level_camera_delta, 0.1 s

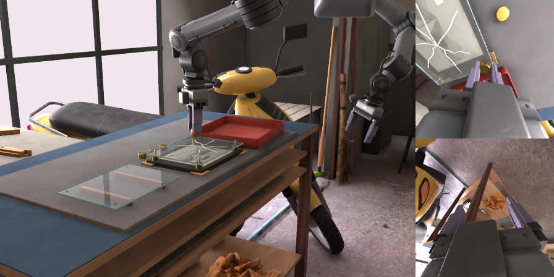R 578 428 1699, -28 95 11, 43 23 -87, 94. L -41 327 1387, 0 100 0, -43 0 90, 23. Base. Camera 1260, 0 25 97, 100 0 0

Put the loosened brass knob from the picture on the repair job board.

R500500500 L497491500500520500477 B500500500
